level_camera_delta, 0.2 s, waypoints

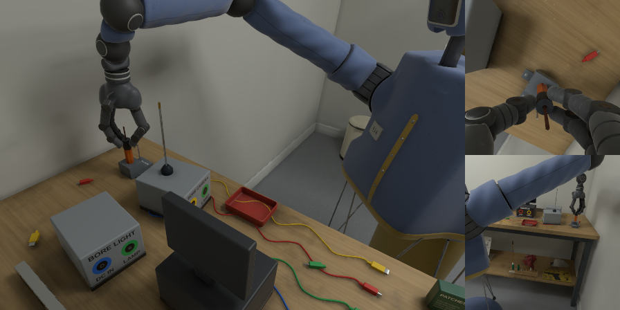R -296 428 719, -6 100 1, -99 -6 14, 15, tips 0 -19 176, 15 16 178, -15 20 178. Base. Camera 552, 2 55 84, 100 -3 0

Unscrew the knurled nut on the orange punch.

R500500502500483500485t500506498i500497498m500495498 B500500500
